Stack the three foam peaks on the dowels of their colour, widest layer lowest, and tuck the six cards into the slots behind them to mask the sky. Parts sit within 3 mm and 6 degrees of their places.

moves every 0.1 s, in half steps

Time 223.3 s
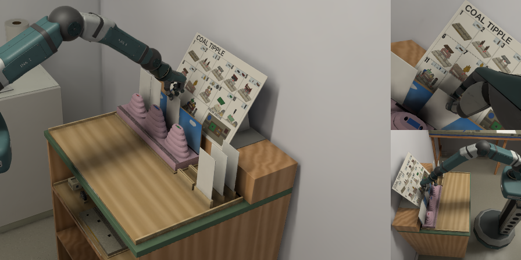C533 R498740683500599515584492554000t516536624i517553625m507545562e420644606

R501468496t499489500i498514500m500499507
R508446486500502500500t499494500i499510500m500499505
R533456452502510501500m500499507
R558482413502520501500m500500505
R571498393503524502500m500500505
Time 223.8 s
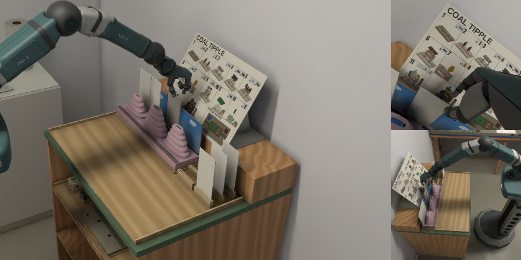C533 R504731673500599516588492547014t515526624i515567625m507543571e420639601

R575502388504524501500
R572502389504524501500m499500502
R573504387504524501500
R575504386504526501500
R575504386504524501500
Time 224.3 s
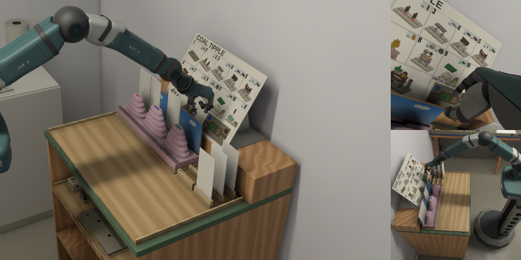C533 R524732643503598519596492525014t515526624i515567625m506543574e427638589

R573502387503524500500
R573504387503524500500
R573506387503524500500
R570506392503522500500
R551514418503516500500
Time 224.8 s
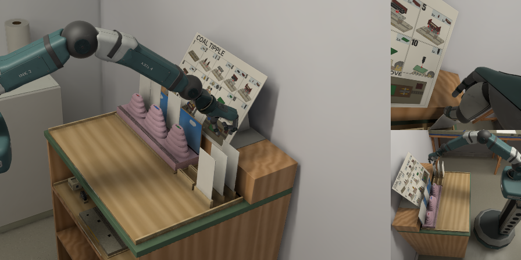C533 R543733614507597521600492503014t515526624i515567625m506543574e436644577

R532522449501510498500
R515516474
hold
hold
hold
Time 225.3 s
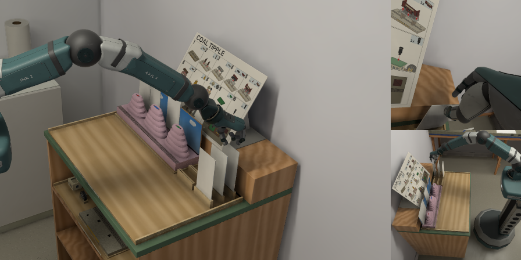C533 R547736608509597522600491499014t515526624i515567625m506543574e438648574

R500514497t500505500i500496500
R498528496500502500500
R498530496i500495500
R500520497t500504500i500495500
R500510500500500500500t500504500i500495500
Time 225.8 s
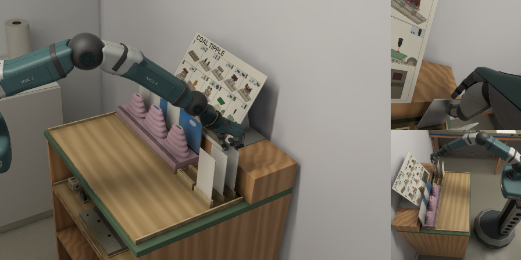C533 R547742607509597522600491498006t515531624i515562625m506544574e439650574

Ri500495500
Rt500504500i501495500
Rt500504500i501495500
Rt500504500i501495500
Rt500504500i500495500
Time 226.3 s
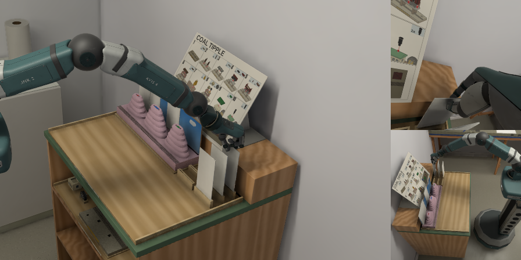C533 R547742607509597522600491498000t515536624i516556626m506544574e439650574

Rt500501500i500497500
Rt501504499i501495498
Rt501509497i502491496m501500497
R500498500t501512496i502489495
R500478500m500500497
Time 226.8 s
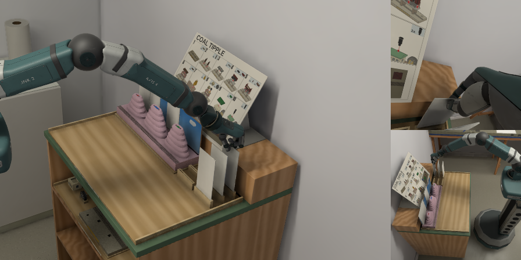C533 R547742607509597522600491498000t515538624i517552625m506544573e439650574

R497454500t502512496i502489496m500500497
R489440507m500500497
R480436520500498500500m500500497
R463428537502494501500i501489496m500500497
R448418553502492501500
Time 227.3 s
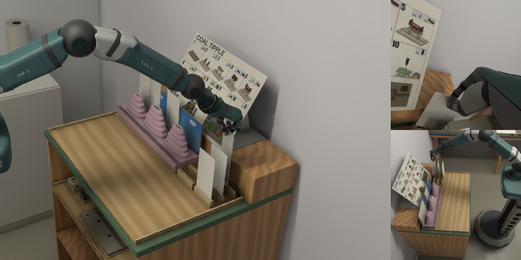C533 R543726611508597523600491500000t516540624i518552625m506544568e433639575

R440412560503492500500m500500497
R435414563503492500500
R433422569503490502500t501510496m500500497
R429432577503488502500
R424452587503486502500
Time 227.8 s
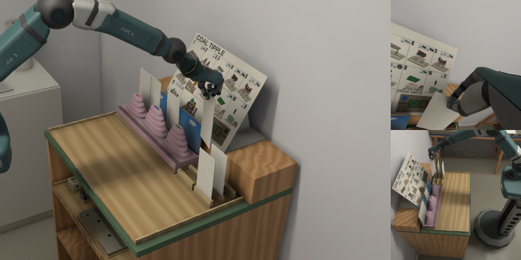C533 R525705629506596526599491509000t516540624i518552625m506544564e419623579

R421470593503486502500m500501499
R421486598503484502500
R421498601503484502500
R421502601503484502500
R424502603504484501500
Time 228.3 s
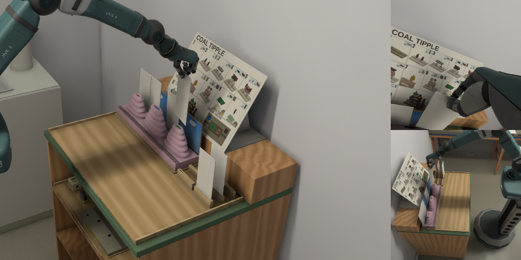C533 R504701654501596529597492523000t516539624i518551625m506545563e409618585

R427502606506484502500
R433504608505484504500
R442504610503484502500
R450504603504486501500
R463504580504490501500
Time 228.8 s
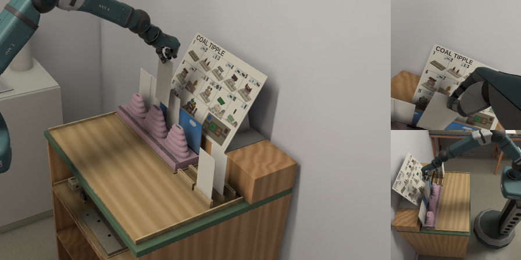C533 R488702682495594532593493536000t516539624i518551625m506545563e406621596

R474502553502494501500
R485500529502496501500
hold
hold
R500498500
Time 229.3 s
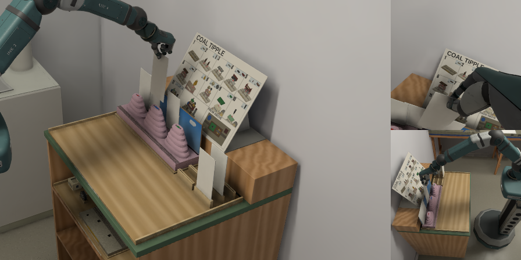C533 R484702690493594533592493539000t516539624i518551625m506545563e405623599

Rt502511497
hold
hold
R506520499502504501500
R511542499503506502500
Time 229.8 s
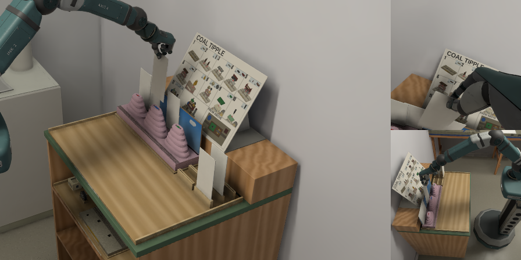C533 R485704690493594534592493538000t516540624i518552625m506545563e406624600

R518564499505508504500
R521576499506510505500
R521580499506510505500
R520576498505508504500
R514562498503506502500
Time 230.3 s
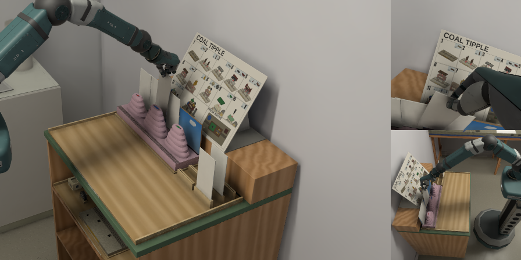C533 R490723690492592539595495531000t516540624i518552625m506545563e413633604

R506546499
R503526500
R501512498
hold
R500502500
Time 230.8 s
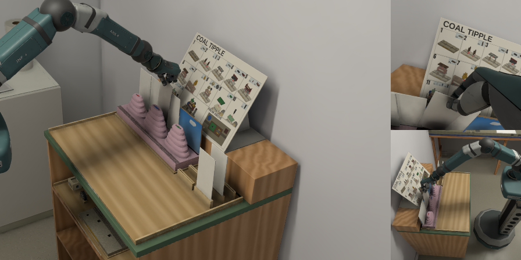C533 R491730690492592539595496529000t516540624i518552625m506545563e415637606

hold
hold
hold
R496502505497496498500
R493502509492492497500
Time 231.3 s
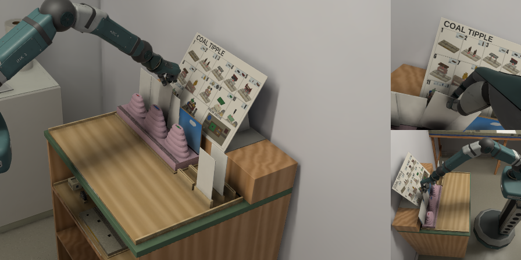C533 R490730690492592539595495531000t516540624i518552625m506545563e415638606

R494502508494494498500
R498502503498498499500
hold
hold
hold
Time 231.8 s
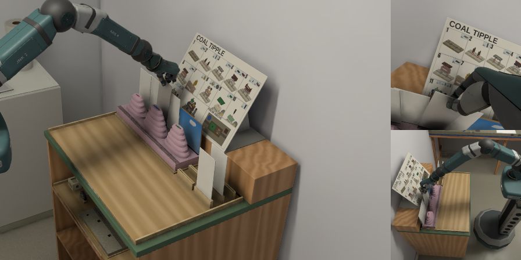C533 R490731691492593536594495534000t516540624i518552625m506545563e414638607

R500498497
R501498496
R501498496
hold
hold
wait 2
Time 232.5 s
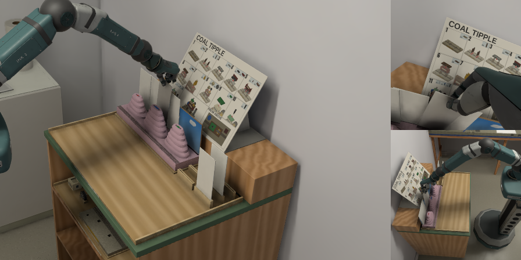C533 R490730691492593536594495533000t516540624i518552625m506545563e414638606

R500502500
hold
R500502500
R500502500
R500504500t503511496i501490496
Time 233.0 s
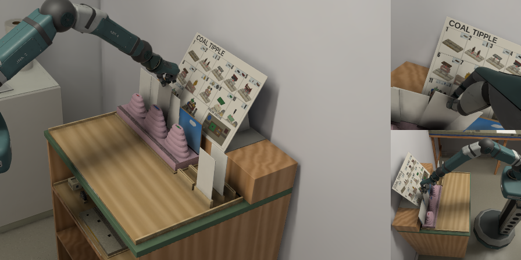C533 R490731691492593536594495533000t516540624i518552625m506545563e415638607

R500504500
R502504497
R503502492
hold
hold
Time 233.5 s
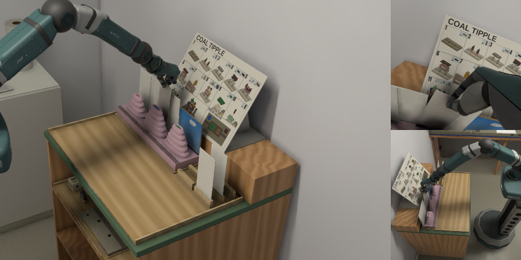C533 R490732690492593536594495533000t517540624i517552625m506545563e415638606

hold
hold
R501498498
R504498495500502500500
R505498494
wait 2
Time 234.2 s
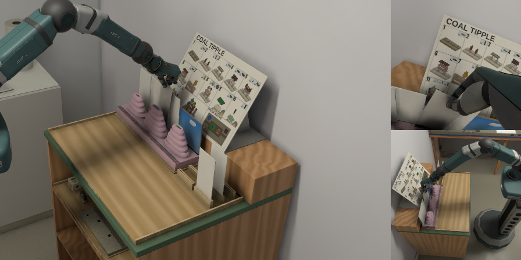C533 R491732689493593536594495533000t517540624i517552625m506545563e415638606

hold
hold
R495502506494494498500
R492504514490488497500
R493510512492490497500
R495514506497494498500t501511496
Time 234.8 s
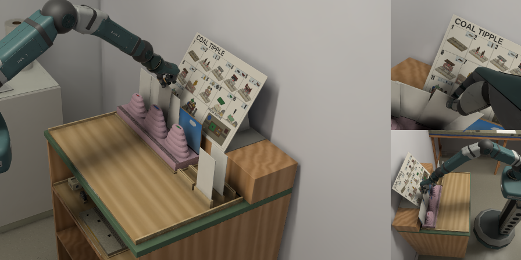C533 R490733691492595531592495539000t517540624i517552625m506545563e415640607

R493514509492490497500
R489510517488484496500
R488512519488480493500
R489516517488480493500
R492514514489484494500
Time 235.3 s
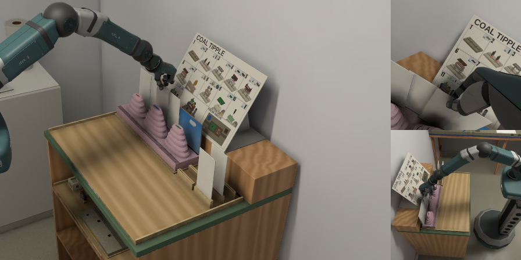C533 R487737695493598520585495553000t517540624i517552625m506545563e415643610

R491514511491486495500
R495514506495492496500
R498512503
hold
R498502499
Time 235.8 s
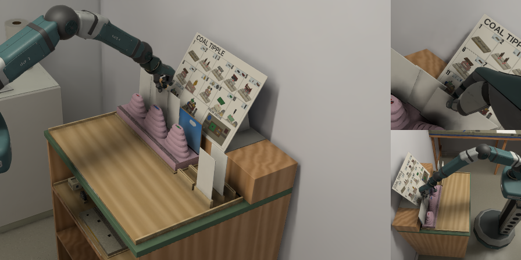C533 R486740696494598517582495557000t517540624i517552625m506545563e415646612

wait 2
R500500500t500508497i501492497
R500498500t500503499i500497499
Rt500499500i500501500
Rt500497500i500503500
Rt500495500i500505500
R500494500t499489500i498513500m500499505
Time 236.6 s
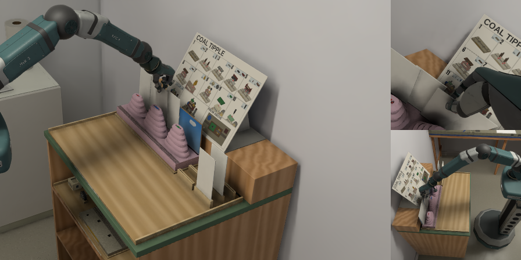C533 R486739696494598517582495557000t517536624i517556625m506545563e415646612

R501470498t499492500i498511500m500499504
R506450489t499495500i499507500m500499508
R520458452498504499500i499502500
R535478413497508498500m500501504
R544492392495510496500m500500502
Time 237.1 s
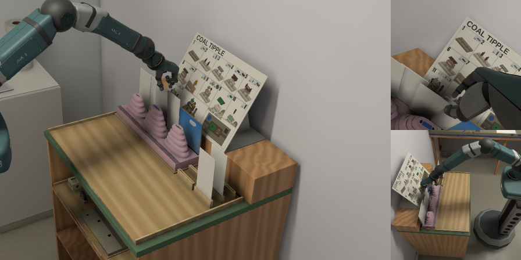C533 R492731683497599516584494554011t515529624i515565625m506544571e415638606

R548500387495512496500m500500502
R548504387495512496500m500500502
R547504385495512496500m500500502
R549502383495512496500
R550502384495514496500
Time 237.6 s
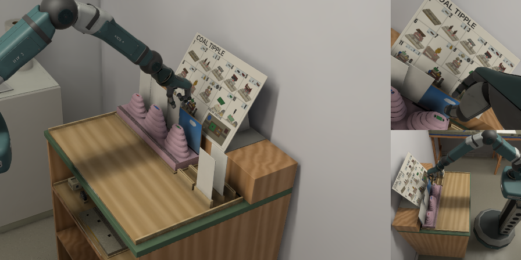C533 R504732653502599512590493544010t515529624i515565625m507543574e418630593

R549504386494514498500
R547504385494514498500
R549504383494514498500
R549502383495514496500
R549504383495514496500
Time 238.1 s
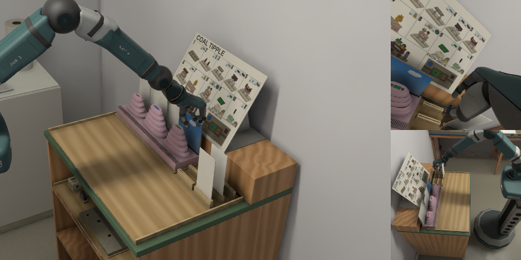C533 R516733622506600507594492532010t515529624i515565625m507543574e423628581

R549504383494514498500
R549504386494514498500
R544504392494514498500
R534514418497510498500
R521520448497506498500
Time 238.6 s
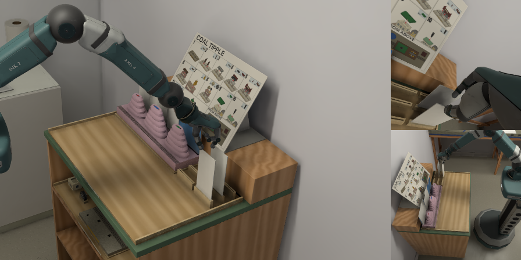C533 R527735597508600502597492521010t515529624i515565625m507543574e428630571

R510516475
hold
hold
hold
hold
R500512497t500505500i501495500
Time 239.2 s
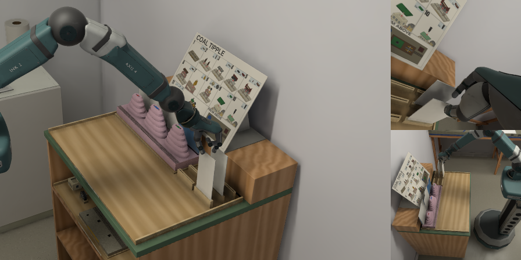C533 R528737595508600501597491521010t515529624i515565625m507543574e429631570

R497526495
R498528496i501494500
R500520497t499504500i500494500
R500510500t499504500i500495500
Rt500504500i501494500
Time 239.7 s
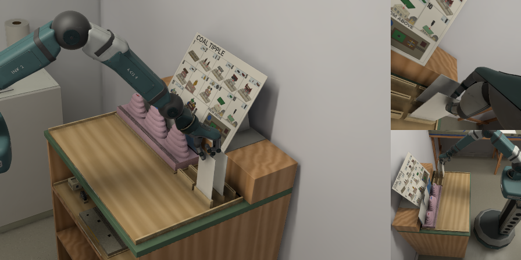C533 R528742594508600501597492521000t515535624i516557626m507543574e431634570

Rt500505500i501494500
Rt500505500
Rt500505500i500496499
Rt501503499i501495499
Rt501507497i501491497m500500498
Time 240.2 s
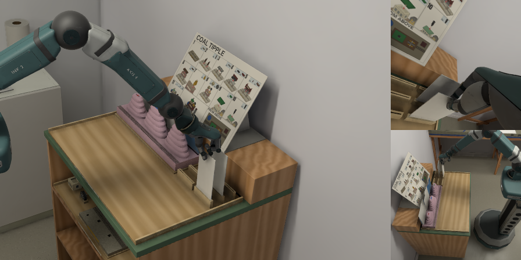C533 R528742594508600501597491521000t515539625i516553626m506543574e431634570

R500496500t501511495i502487495m500500497
R500478500m500500497
R500458500t502517495i502489496m500500497
R493446505t503516495m500500497
R488440516502498501500m500500497
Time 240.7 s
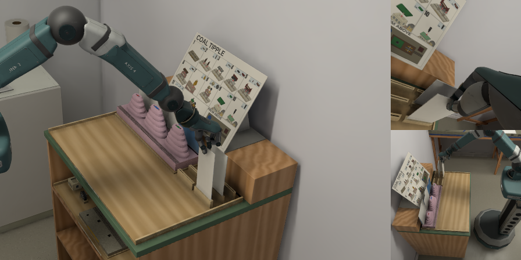C533 R527734594509600502597491521000t514538625i517549625m507543569e428630570

R476428534502496501500
R465418551503494502500t502515495m500500497
R459412559503494502500
R459410565504494501500
R465418574506492502500m500500497
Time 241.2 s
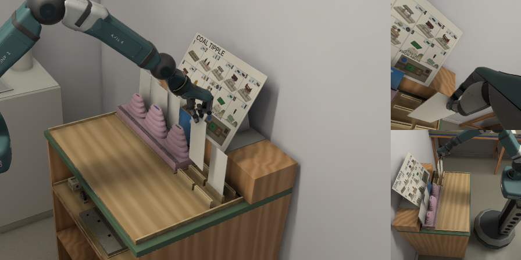C533 R519715606507600504596492525000t515538625i517550625m507544566e415618572

R475428587505490504500
R492452601505490504500
R506478612505488504500m500501499
R503496612505490504500
R495504603506490502500
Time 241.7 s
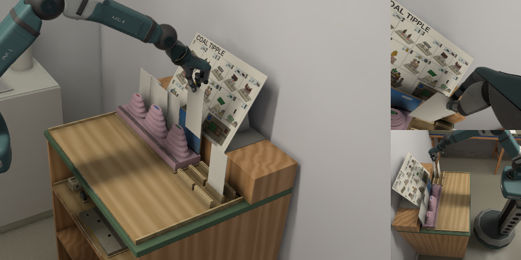C533 R516702634504600509594493534000t515538625i517550625m507544563e414619580

R488504580504492501500
R488502554
R493500528503498500500
R496502512
hold
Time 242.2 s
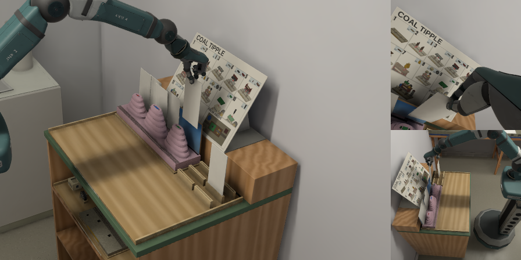C533 R514702646503599512592493538000t515538625i517550625m507544563e415623585

hold
hold
hold
R507520501500502503500t503516495i502490496m500501500
R514542501501506506500
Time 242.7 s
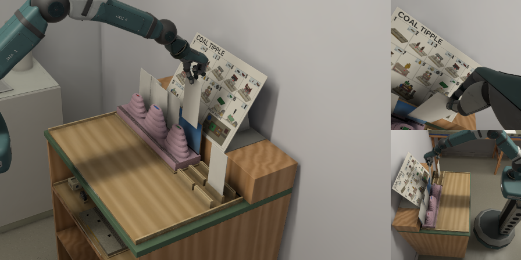C533 R515704647502599512593494537000t515538625i517550625m507545563e416624586

R523562503502508507500
R528572504501508508500
R526576503501508508500
R520574503502508507500
R513562503
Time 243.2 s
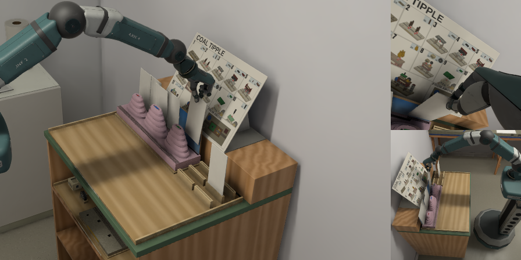C533 R521723648495599513595500530000t516538625i518549625m507545563e425636590

R507544501502502501500
R503526500
R500512500
R500504500501500498500
hold
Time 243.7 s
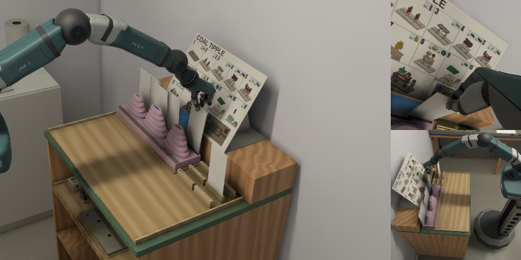C533 R522730648495599514596500529000t516538625i518549625m507545563e427640591

R500500500
hold
hold
Rt503517494i500491497
hold
hold
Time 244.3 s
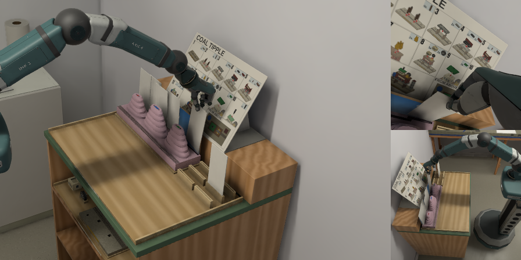C533 R522730648495599514596500529000t516539625i517550625m507545563e427640591

R499502494
R500502490
R499502492500502500500
hold
hold
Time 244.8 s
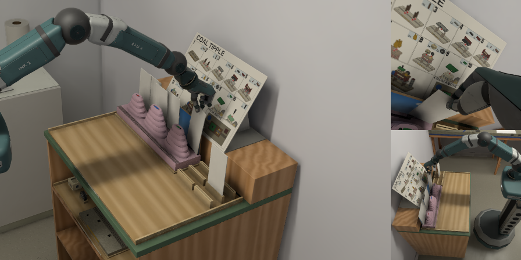C533 R521730647496599515596500529000t516539625i517550625m507545563e427639590

hold
hold
R499500504498496499500
R495500509495492496500
R494500511495490496500
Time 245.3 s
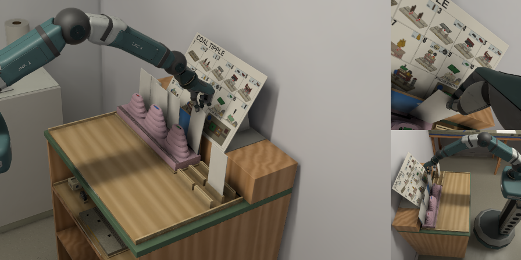C533 R521730648497599512595499532000t516539625i517550625m507545563e427640591

R496500512495490496500
R496500512495490496500
R494502511495492496500
R497500508
R498500503500498500500
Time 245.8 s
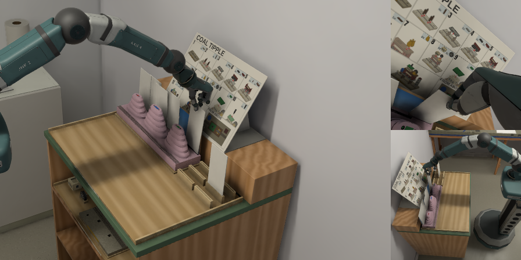C533 R520731650498600509592498539000t516539625i517550625m507545563e427640592

hold
R500500500
hold
hold
hold
R501498498
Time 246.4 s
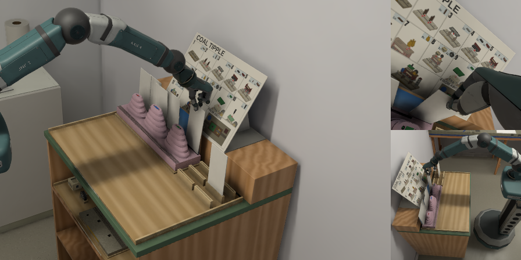C533 R520731650498600509592498539000t516539625i517550625m507545563e427640592

hold
R503500500
hold
hold
hold
R498500499
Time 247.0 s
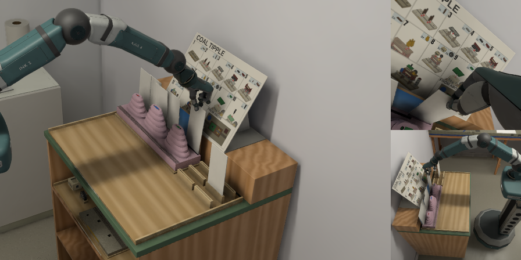C533 R520731650498600509592498539000t516539625i517550625m507545563e427640592

R497502500
R499504502
R500504500
R504504495501500498500
R505502494
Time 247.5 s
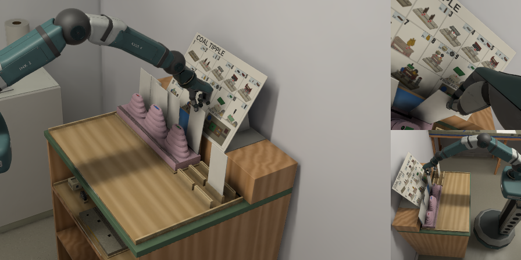C533 R520731650498600509592498539000t516539625i517550625m507545563e427640592

R504500495500500500500
R501500498
hold
hold
R500508500
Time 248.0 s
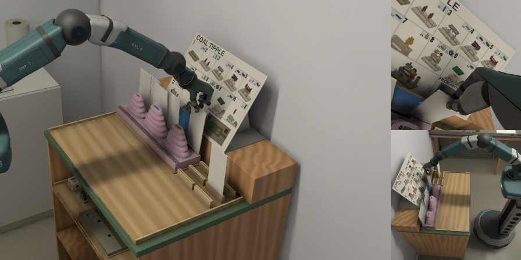C533 R521732650499600509592498539000t516539625i517550625m507545563e427641592

R499514502
R494514508496492499500
R490510513491484495500
R488512516488478493500t502516494
R488518516488478493500
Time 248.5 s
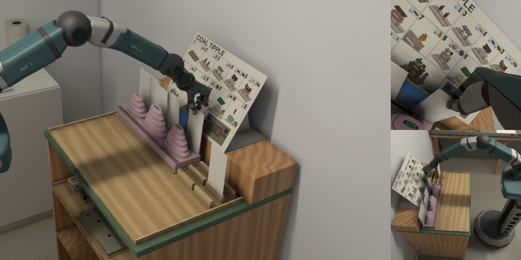C533 R519736652502600502587498550000t516539625i517551625m507545563e427642594

R489520514489480494500
R491516511492484494500
R495514506
R496512502498498499500
hold
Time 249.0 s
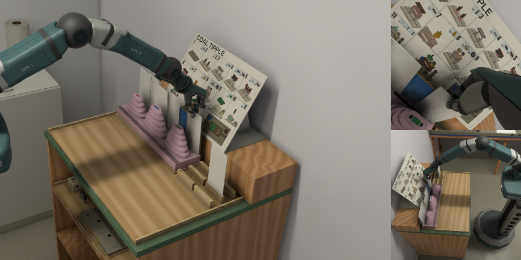C533 R517740654505600497582497558000t516539625i517551625m507545563e428644596

R500502500
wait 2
R500500500t500508497i501495498
Rt500499500i500501500
R500498500t500498500i500502501
Rt500497500i499505501
Rt500492499i498516501m500499503
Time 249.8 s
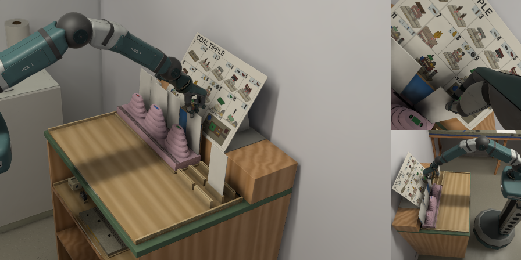C533 R517740654505600497582497558000t516535625i517552626m507545563e428644596

R500494500t500487499i498520499m500499506
R501472498t499491499i498516499
R503450490500502500500t499498500i499504499m500497505
R518458451504512501500i500498500m500499504
R533480409506522502500m500500505
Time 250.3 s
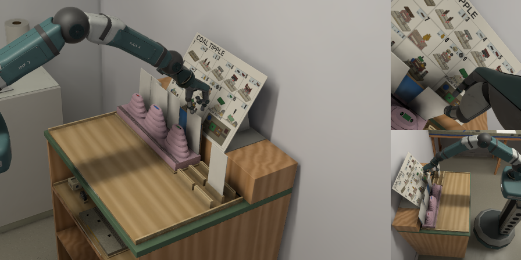C533 R520732647505600499585497552012t515528624i515567625m507542571e426640593

R544496389509528502500
R546502383510530500500m500500502
R544504382508530499500i500499500m500500501
R544506379508530499500
R546506381508528499500
